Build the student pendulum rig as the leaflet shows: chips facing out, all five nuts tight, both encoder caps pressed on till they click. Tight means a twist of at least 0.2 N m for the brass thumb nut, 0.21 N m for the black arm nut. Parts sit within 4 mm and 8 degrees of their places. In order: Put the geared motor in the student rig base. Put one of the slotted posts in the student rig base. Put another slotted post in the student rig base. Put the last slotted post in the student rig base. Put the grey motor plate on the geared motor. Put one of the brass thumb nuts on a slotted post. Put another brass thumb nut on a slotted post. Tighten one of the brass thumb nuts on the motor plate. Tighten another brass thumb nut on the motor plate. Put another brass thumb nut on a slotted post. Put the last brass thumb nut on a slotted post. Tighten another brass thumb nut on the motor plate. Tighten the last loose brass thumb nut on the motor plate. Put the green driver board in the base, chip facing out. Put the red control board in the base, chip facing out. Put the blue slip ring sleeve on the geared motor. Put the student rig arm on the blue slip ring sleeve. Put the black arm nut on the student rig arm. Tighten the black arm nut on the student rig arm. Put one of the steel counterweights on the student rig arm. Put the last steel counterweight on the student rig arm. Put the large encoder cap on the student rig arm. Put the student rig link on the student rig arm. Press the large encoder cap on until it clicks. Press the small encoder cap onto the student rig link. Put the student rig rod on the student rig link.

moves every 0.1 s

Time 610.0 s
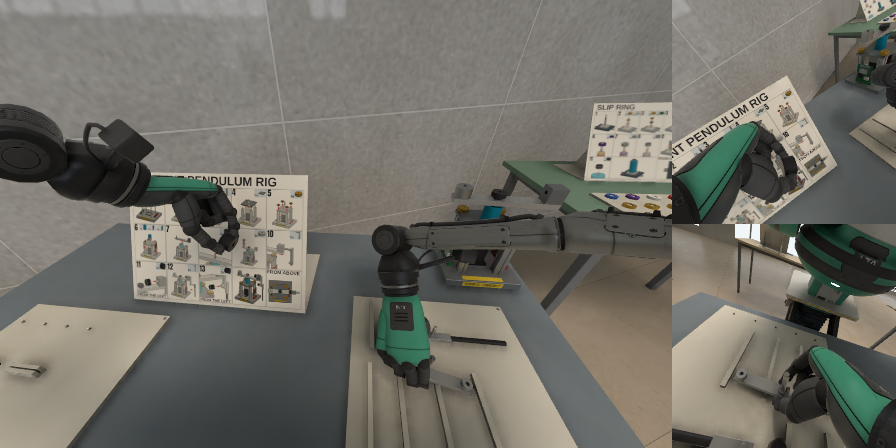C535 R533604291529595490473498404004t515533624i516561625m506544571r490540563l479539557e585528278 L452558321525597493473500404011t515472624i516434625m506456565r490458558l478459552e374530241 E506521

Rm500500497r500500497l500500498
Rm500500497r500500497l500500498
R500499500
Rm500500497r500501497l500501498
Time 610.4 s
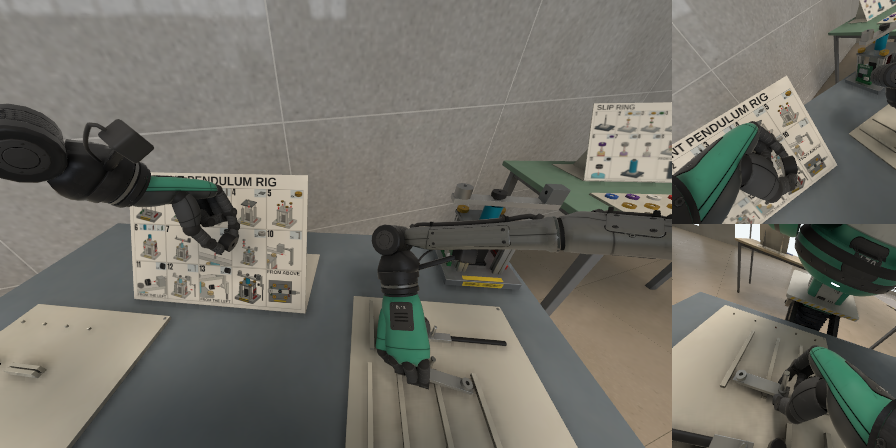C535 R533604291529595490473498404004t515533624i516561626m506544568r491540559l479539554e585528278 L452558321525597493473500404011t515472624i516434625m506456565r490458558l478459552e374530241 E506521

hold
Rm500500497l500501498
Rt502511497m500500497r499501499
hold
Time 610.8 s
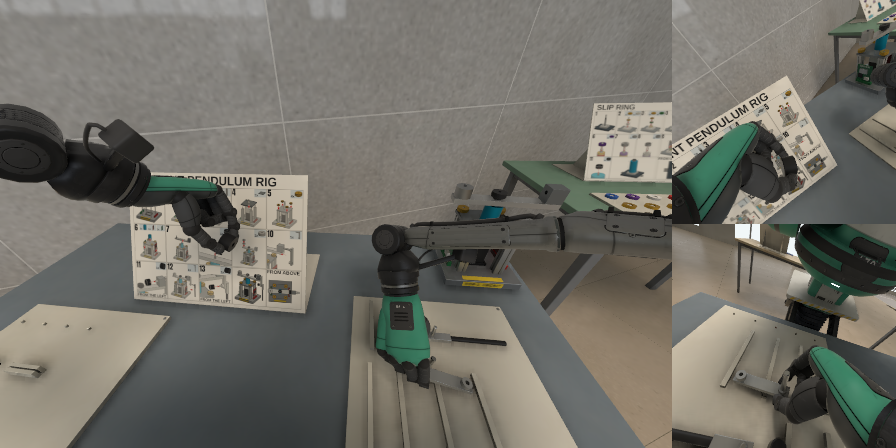C535 R533604291529595490473498404004t515533624i516561626m507544564r490541557l479541552e585528278 L452558321525597493473500404011t515472624i516434625m506456565r490458558l478459552e374530241 E506521

hold
R500493500m500501499r500502499l500501499
R500486499e501490498
R500476499e501485497
